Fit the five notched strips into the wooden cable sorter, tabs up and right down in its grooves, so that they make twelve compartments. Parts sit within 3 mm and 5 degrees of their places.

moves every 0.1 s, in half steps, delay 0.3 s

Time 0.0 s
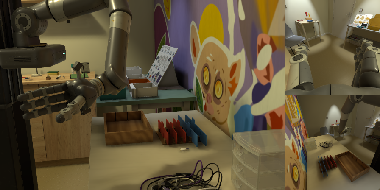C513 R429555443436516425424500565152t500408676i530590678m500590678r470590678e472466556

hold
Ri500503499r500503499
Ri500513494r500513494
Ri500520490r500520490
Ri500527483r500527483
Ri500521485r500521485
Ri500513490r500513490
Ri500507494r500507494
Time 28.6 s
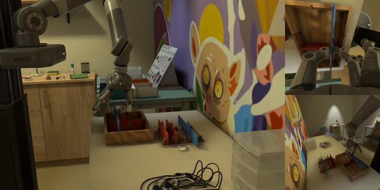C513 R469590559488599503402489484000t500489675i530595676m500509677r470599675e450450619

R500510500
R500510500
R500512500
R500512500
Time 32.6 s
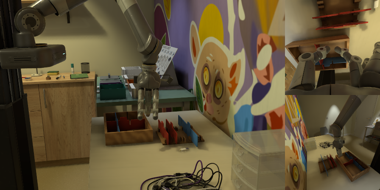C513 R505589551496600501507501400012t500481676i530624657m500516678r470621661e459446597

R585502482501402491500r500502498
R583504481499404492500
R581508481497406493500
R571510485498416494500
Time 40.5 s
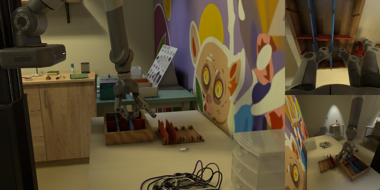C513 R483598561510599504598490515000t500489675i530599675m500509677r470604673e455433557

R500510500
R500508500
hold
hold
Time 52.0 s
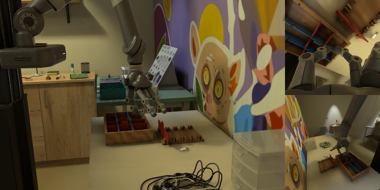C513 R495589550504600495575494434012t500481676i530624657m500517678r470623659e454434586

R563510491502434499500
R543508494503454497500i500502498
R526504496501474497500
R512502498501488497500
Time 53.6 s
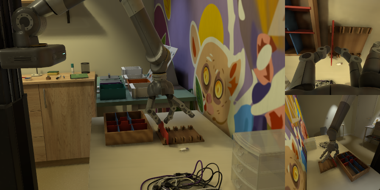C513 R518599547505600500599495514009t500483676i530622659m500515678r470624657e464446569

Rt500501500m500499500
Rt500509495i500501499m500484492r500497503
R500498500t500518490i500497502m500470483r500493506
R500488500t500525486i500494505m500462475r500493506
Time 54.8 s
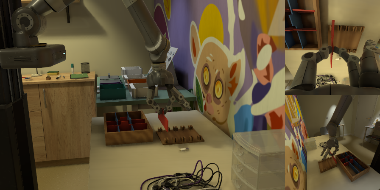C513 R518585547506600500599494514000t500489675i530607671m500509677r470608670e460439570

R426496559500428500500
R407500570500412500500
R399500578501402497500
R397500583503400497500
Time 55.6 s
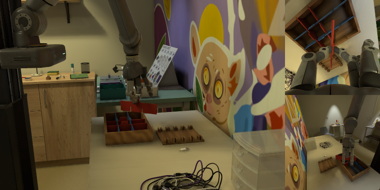C513 R487580572505600507535492593000t500489675i530603673m500509677r470599675e445421565

R470528522502470499500
R487524510503486501500
R496516501
R500508500
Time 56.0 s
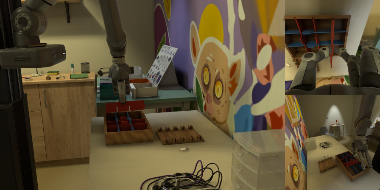C513 R472584583504599510488491599000t500489675i530603673m500509677r470599675e444420565

hold
hold
hold
hold
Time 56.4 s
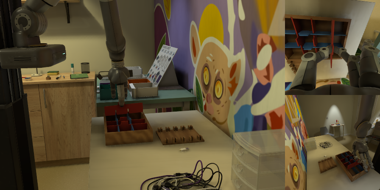C513 R471587584503599511484490598000t500489675i530603673m500509677r470599675e447423564

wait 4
R500500500499500498500
R502502499
R500506500
R500510500
R500510500
R500510500499502498500
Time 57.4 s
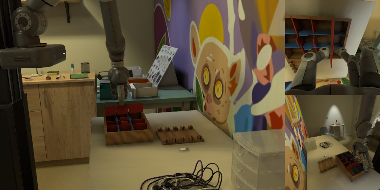C513 R472587584504599511484490598000t500489675i530603673m500509677r470599675e447423565

R498510501
R496508500
R497506499499500503500
R502508499500500504500
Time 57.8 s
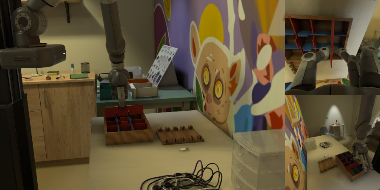C513 R472590584505599511485490598000t500489675i530603673m500509677r470599675e449425565

R504510500500500504500
R504510500498500505500
R502510499
R500510500501500502500
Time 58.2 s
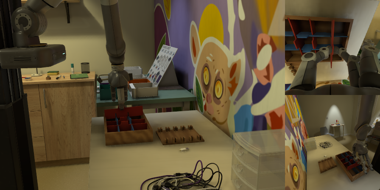C513 R471591584504599510485491598000t500489675i530603673m500509677r470599675e450426566

R502510499
R502510499
R500512500
R500512500
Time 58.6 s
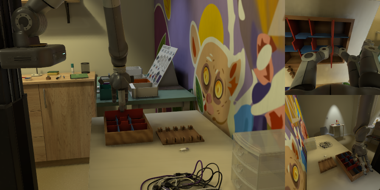C513 R472594584501600509486491599000t500489675i530603673m500509677r470599675e452429567

R500510500
R500510500
R500510500
R500510500
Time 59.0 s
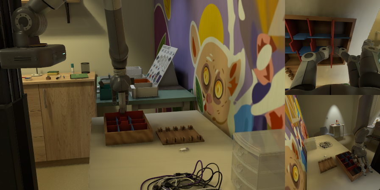C513 R472597584500600510486490598000t500489675i530603673m500509677r470599675e454431566

R500510500
R500510500
R500510500
R500512500
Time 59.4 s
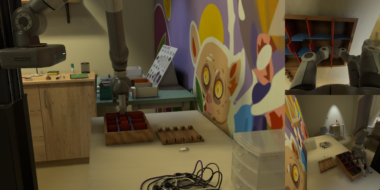C513 R472599584500600510486490598000t500489675i530603673m500509677r470599675e456433567

R500508500
R500504500
hold
hold
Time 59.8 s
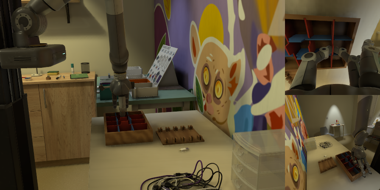C513 R472601584500600510486490598000t500489674i530603673m500509677r470599675e458435567

R500502500t500512495i500503499m500479490
R500500500t500501500i500501500m500499500
Rt500499500m500501500
R500498500t500497500i500499501m500502500
R500492500t500496499m500502499
R500484500i500502499m500503499r500502499
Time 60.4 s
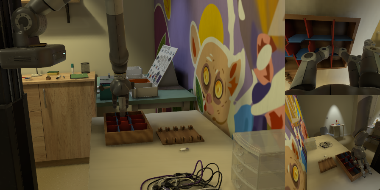C513 R472601584501600510486490598000t500489675i530605673m500510678r470599675e457435567

R500470500t500497500i500503498r500503498
R500454500t500495501i500511493m500505501r500513492
R500438500t500487501i500512491m500513501r500515491
R499426498t500480501i500516488m500519501r500515490
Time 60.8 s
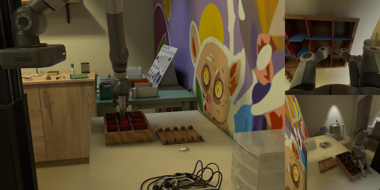C513 R472599584501600510486490598005t500485674i530604673m500513677r470599675e456433567

R499416498i500512490r500511491e432436503
R500412500i500510492r500508493e427436505
R499414503i500509492r500507494e426444499
R500422500
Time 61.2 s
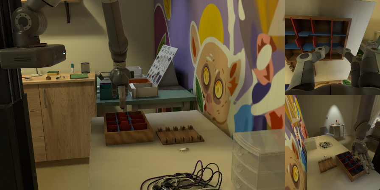C513 R472586584501600510486491599029t500474675i530613667m500526678r470615666e446422565

R500434500
R501448502i500504496
R501466502
R502480499i500504496
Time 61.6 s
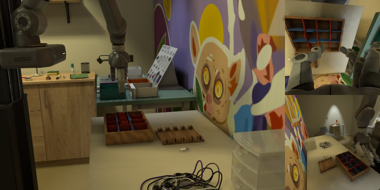C513 R472569584501600510485490598047t500464676i530621660m500534678r470623658e430409566

Ri500503497
R500498500
hold
hold
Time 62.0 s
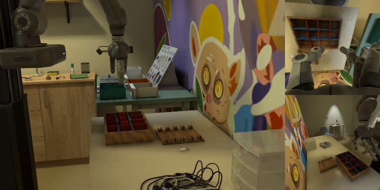C513 R472559584501600510486490598048t500464676i530622660m500535678r470624657e422405566

Ri500503497
hold
hold
Ri500503497
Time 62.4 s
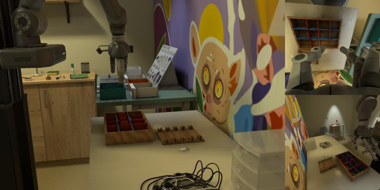C513 R472559584501600510486490598048t500464676i530621660m500535678r470624657e422405566

hold
Ri500503497
Ri500503497
Ri500506494
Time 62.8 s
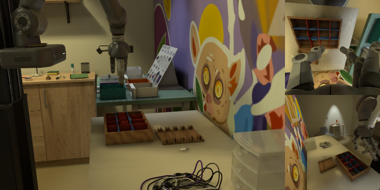C513 R472559584501600510486490598048t500464676i530619662m500535678r470624657e422405566

done
